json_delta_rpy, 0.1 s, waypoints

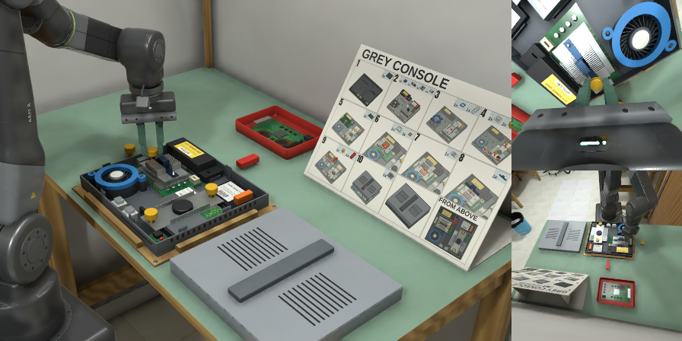R 451 101 56, 0 0 -100, -78 62 0, 23. Base. Camera -286 -892 734, 63 58 -52, 68 -73 0

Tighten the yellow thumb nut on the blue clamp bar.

{"arm": {"position": {"x": 0.3, "y": -0.1, "z": -0.2}, "rotation": {"roll": 0.0, "pitch": 0.0, "yaw": -10.8}, "grip": 0.26}, "base": {"forward": 0.7, "left": 0.7, "turn_left": 0.0}}
